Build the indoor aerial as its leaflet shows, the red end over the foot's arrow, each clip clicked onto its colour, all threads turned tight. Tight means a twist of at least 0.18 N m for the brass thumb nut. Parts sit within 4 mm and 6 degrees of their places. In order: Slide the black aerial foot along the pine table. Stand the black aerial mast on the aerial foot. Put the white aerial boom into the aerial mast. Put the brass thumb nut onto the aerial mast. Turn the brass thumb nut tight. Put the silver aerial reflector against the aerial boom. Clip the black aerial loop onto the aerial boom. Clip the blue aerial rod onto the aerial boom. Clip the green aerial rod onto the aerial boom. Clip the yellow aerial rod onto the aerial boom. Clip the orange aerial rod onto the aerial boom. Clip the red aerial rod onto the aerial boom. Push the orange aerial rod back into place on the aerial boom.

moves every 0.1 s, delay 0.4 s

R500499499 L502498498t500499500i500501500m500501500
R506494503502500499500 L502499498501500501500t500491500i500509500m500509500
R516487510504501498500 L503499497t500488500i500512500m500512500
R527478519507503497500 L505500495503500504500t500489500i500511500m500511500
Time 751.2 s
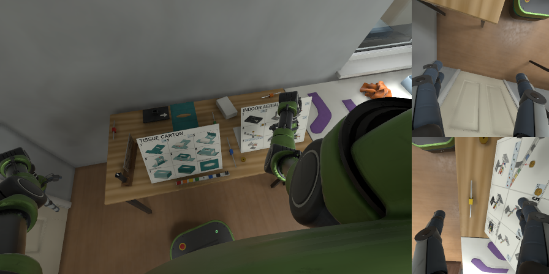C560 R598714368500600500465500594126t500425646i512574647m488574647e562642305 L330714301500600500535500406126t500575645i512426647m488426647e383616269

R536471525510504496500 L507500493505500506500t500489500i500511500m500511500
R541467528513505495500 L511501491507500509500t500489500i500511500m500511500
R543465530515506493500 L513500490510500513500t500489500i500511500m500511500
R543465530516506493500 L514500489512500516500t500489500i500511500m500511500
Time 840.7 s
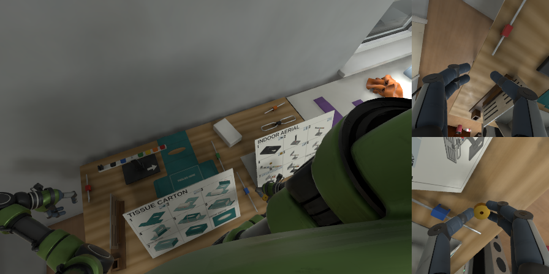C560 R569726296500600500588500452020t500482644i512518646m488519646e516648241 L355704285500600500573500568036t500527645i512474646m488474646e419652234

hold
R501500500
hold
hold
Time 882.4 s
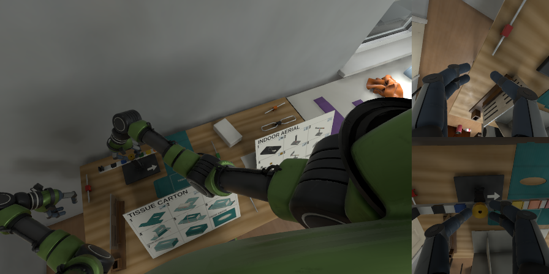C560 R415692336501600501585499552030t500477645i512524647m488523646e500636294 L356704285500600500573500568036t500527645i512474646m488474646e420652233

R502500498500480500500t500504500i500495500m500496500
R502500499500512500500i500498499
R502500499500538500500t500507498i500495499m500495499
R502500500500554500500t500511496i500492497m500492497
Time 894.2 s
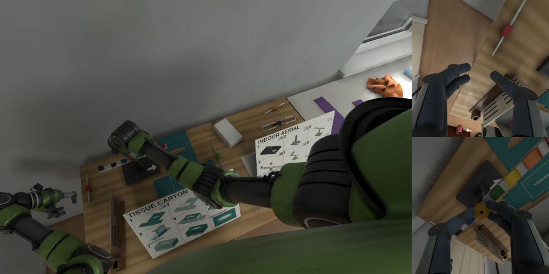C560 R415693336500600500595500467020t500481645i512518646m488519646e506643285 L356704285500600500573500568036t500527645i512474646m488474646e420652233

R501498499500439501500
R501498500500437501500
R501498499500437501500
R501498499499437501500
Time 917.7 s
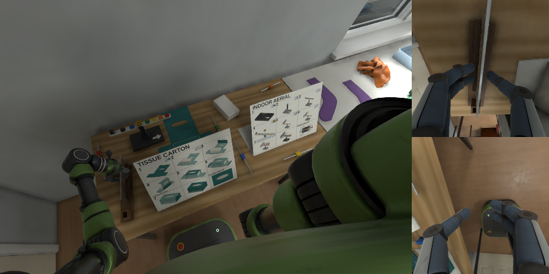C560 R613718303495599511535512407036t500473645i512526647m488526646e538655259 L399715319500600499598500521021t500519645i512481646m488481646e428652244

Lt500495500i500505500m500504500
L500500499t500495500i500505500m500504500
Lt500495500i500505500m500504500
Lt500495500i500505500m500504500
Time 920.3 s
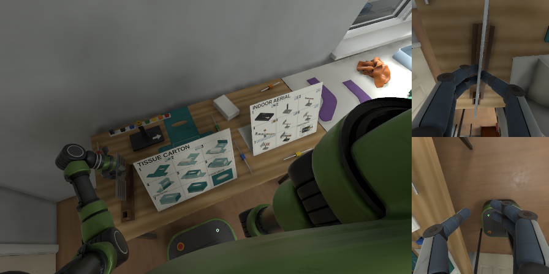C560 R613718303495599511535512407036t500473645i512526647m488526646e538655259 L399706319500600500598500521000t500506644i512492646m488492646e428652243

L482445529512496510500
L483446533511495509500
L483449536510496507500
L484453542508496505500
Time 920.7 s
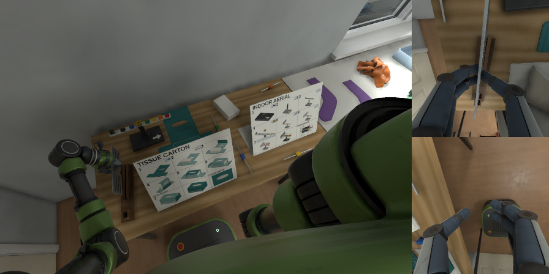C560 R613718303495599511535512407036t500473645i512526647m488526646e538655259 L395696324493599508597504524000t500506644i512492646m488492646e428652243

L485458547505496503500
L486465553501496501500
L487472558497495499500
L488479560493495497500
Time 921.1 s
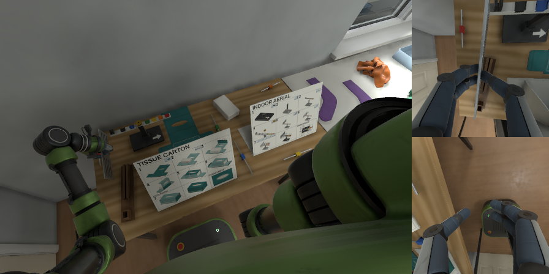C560 R613718303495599511535512407036t500473645i512526647m488526646e538655259 L390680334484597519595510529000t500506644i512492646m488492646e425650249

L490485559489494495500
L494495547486495493500
L499506532484496492500
L503518514486497493500
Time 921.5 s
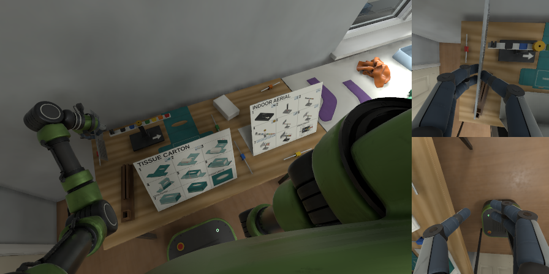C560 R613718303495599511535512407036t500473645i512526647m488526646e539655259 L384666353480595522593512535000t500506644i512492646m488492646e419642264

L505524502490498495500
L504520496495499497500
L502513496
Lt500470480i500530482m500529482
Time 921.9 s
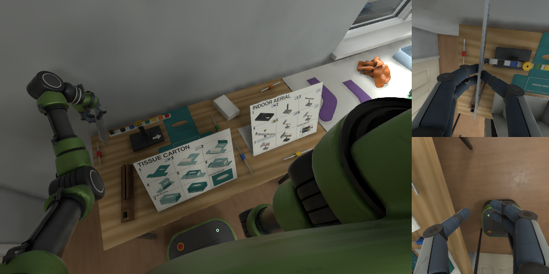C560 R613718302495599511535512407036t500473645i512526647m488526646e539655259 L382664368484598509592511538000t500506644i512492646m488492646e412626283

L500501499500500500500
hold
hold
hold
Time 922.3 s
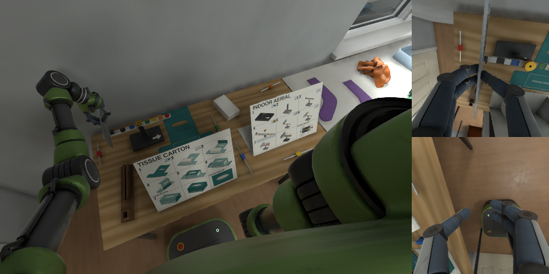C560 R613718302495599511535512407036t500473645i512526647m488526646e539655259 L384671369490599497591510539000t500506644i512492646m488492646e411622287

L502503499
L503508500500501500500
L503512500
L502514500
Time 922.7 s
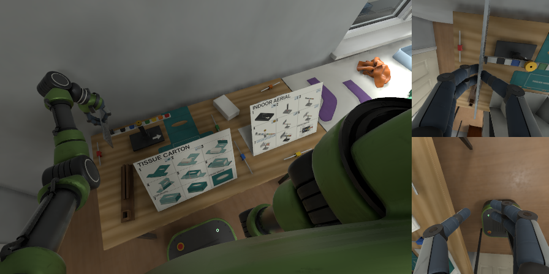C560 R613718302495599511535512407036t500473645i512526647m488526646e539655259 L384672370490599497591510539000t500506644i512492646m488492646e411622287

L501515499
L500515499
L500514498
L500511498
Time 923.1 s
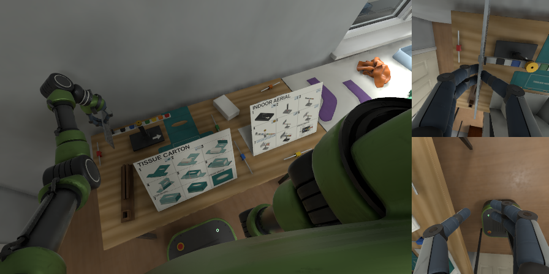C560 R613718302495599511535512407036t500473645i512526647m488526646e539655259 L384674370490599496592510538000t500506644i512492646m488492646e411622287

L500508499
hold
hold
hold
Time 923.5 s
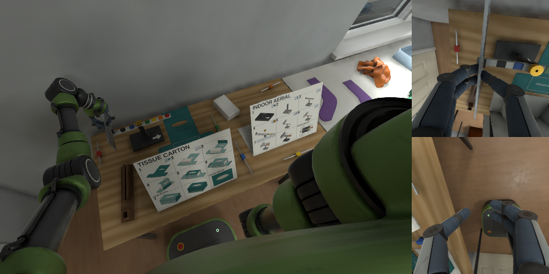C560 R613718302495599511535512407036t500473645i512526647m488526646e539655259 L384680370490599496592510538000t500506644i512492646m488492646e411622287

hold
L499502498500500499500
L498505497t500470481m500529481
L496507497501500498500
L496507497501500497500
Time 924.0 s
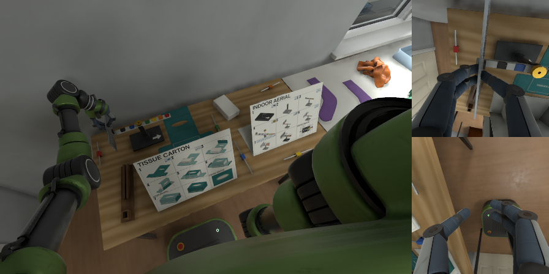C560 R613718302495599511535512407036t500473645i512526647m488526646e539655259 L384681370490599497592510538000t500506644i512492646m488492646e411622287

L496504497
L498502497501500498500
hold
hold
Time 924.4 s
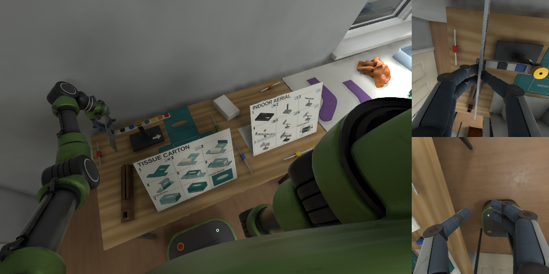C560 R613718302495599511535512407036t500473645i512526647m488526646e539655259 L384683370491600497592509538000t500507644i512493646m488492646e410621287

hold
Lt500484492i500516492m500516492
L500500498t500501500i500501500m500501500
L501499498t500501500i500499500m500499500
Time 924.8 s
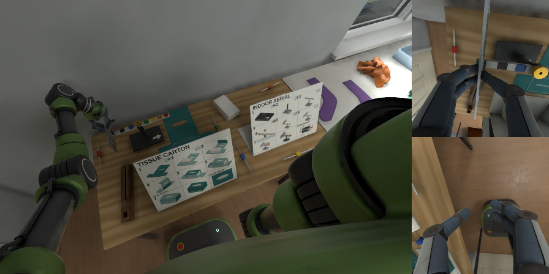C560 R613718302495599511535512407036t500473645i512526647m488526646e538655259 L383684369494600498592507538000t500507644i512493646m488493646e409621287

L501498498t500502500i500497500m500497500
L501495499t500503500i500497500m500497500
L501489499t500508500i500492500m500492500
L501479499t500510500i500491500m500492500
L501470499t500504501i500496500m500497500
L503465497501501501500t500509501i500491500m500491500
L505463495502501501500t500508501i500492500
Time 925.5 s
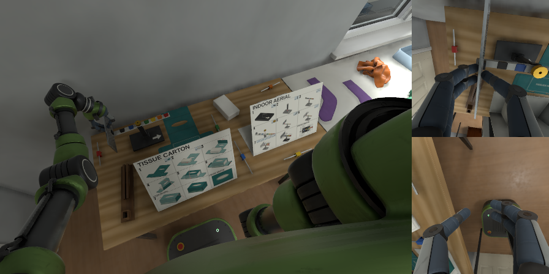C560 R613718302495599511535512407036t500473645i512526647m488526646e539655259 L383683369494600498592507538005t500511645i512489647m488489646e409621286

L515465486504502502500m500493500
L525469476507503503500
L536477465509505504500
L542483459511505504500
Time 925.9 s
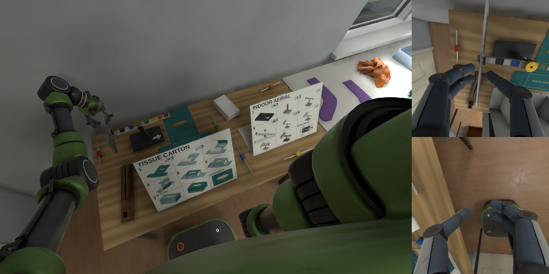C560 R613718302495599511535512407036t500473645i512526647m488526646e539655259 L384674369493600499592507538023t500521646i512480647m488480646e410622286

L546489455512506505500
L548493454513506505500
L549496453513507505500
L549497453513507505500
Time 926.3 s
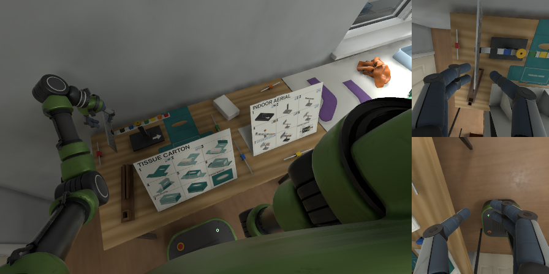C560 R613718302495599511535512407036t500473645i512526647m488526646e539655259 L392664362490599507593507535033t500526646i512475647m488476646e415631279

L548496453513506505500
L547496455512506504500
L542496460510505504500
L534497467507504503500
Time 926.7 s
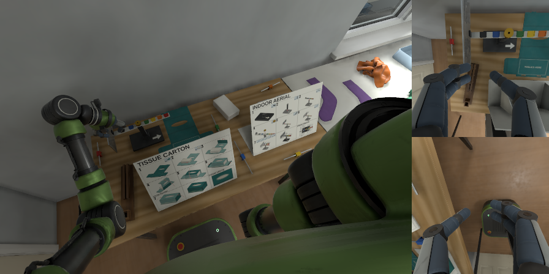C560 R613718302495599511535512407036t500473645i512526647m488526646e538655259 L407662347485596523595508529034t500526646i512475647m488476646e426645261

L523498477
L513499487502501500500
hold
L502500497
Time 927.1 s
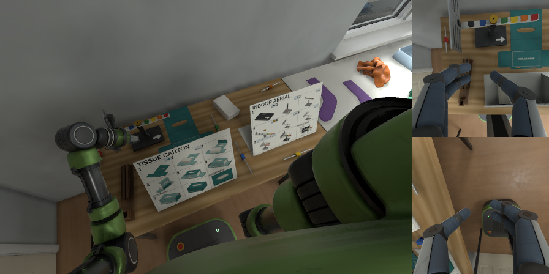C560 R613718303495599511535512407036t500473645i512526647m488526646e538655259 L421660334482591537597509524034t500526646i512475647m488476646e435653241

hold
hold
hold
B501498500
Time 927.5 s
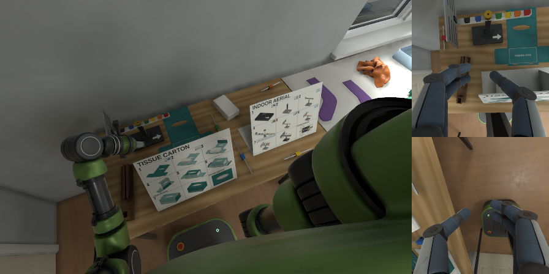C560 R613718303495599511535512407036t500473645i512526647m488526646e538655259 L426660330482590539597509523034t500526646i512475647m488476646e438655234

B504493500
B507487500
B509480500
B512472500
B515465500
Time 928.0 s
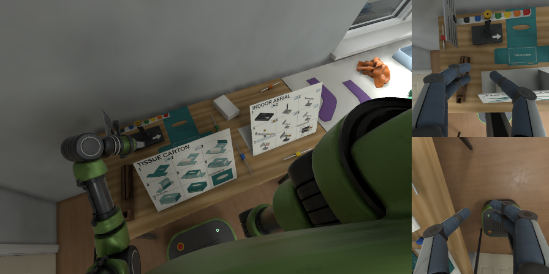C560 R613718303495599511535512407036t500473645i512526647m488526646e538655260 L426660329482590539597509523034t500526646i512475647m488476646e439655234

B518460500
B520455500
B523450500
B525445500
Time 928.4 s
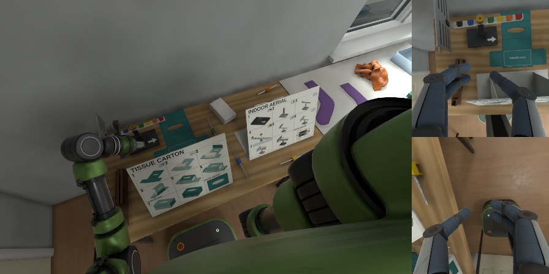C560 R613717303496599511535512407036t500473645i512526647m488526646e538655259 L427660330482590539597509523034t500526646i512475647m488476646e438655233

B527441500
B528438500
B529436500
B529434500
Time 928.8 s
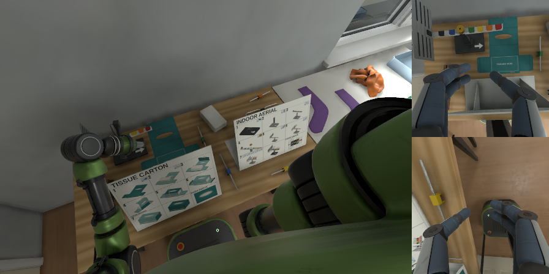C560 R613718303496599511535512407036t500473645i512526647m488526646e537655258 L426660330482590539597509523034t500526646i512475647m488476646e437655232

B529433500
B530433500
B530434499
B529435499
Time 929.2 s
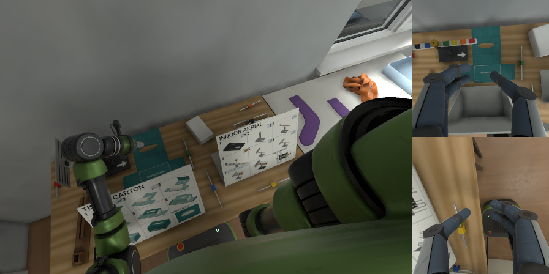C560 R613718303495599511535512407036t500473645i512526647m488526646e536655257 L426660329482590539597509523034t500526646i512475647m488476646e436655231

B528438500
B527441501
B525444500
B523448500
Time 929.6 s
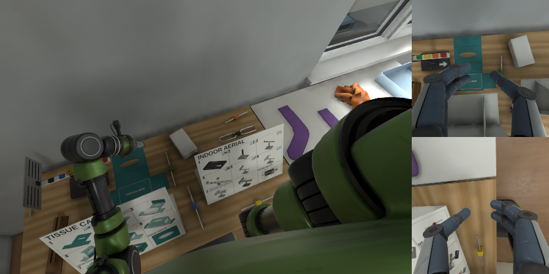C560 R613718303495599511535512407036t500473645i512526647m488526646e535655257 L426660329482590539597509523034t500526646i512475647m488476646e436655231

B521453500
B519459500
B516465500
B513471500
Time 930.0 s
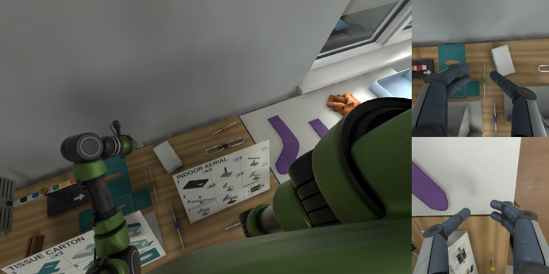C560 R613718302495599511535512407036t500473645i512526647m488526646e536655257 L426660329482590539597509523034t500526646i512475647m488476646e436655231

B510478500
B506485500
B503492500
hold
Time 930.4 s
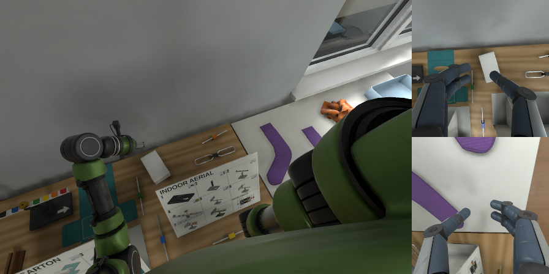C560 R612718302495599511535512407036t500473645i512526647m488526646e536655257 L426660329482590539597509523034t500526646i512475647m488476646e437655231

hold
hold
hold
hold
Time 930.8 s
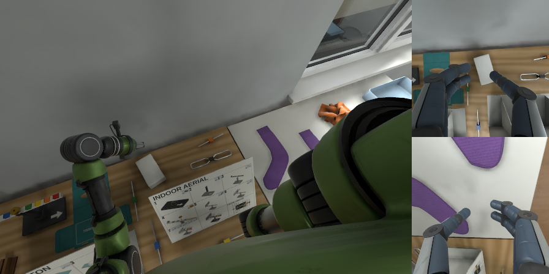C560 R612718302495599511535512407036t500473645i512526647m488526646e537655259 L426660329482590539597509523034t500526646i512475647m488476646e438655232

hold
hold
hold
hold
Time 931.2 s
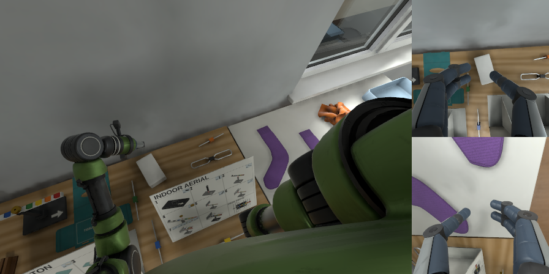C560 R613718303495599511535512407036t500473645i512526647m488526646e539655260 L426660329482590539597509523034t500526646i512475647m488476646e439655234

L514508501500505501500
L529517503499510501500
L545527506499517502500
L551531507499521503500
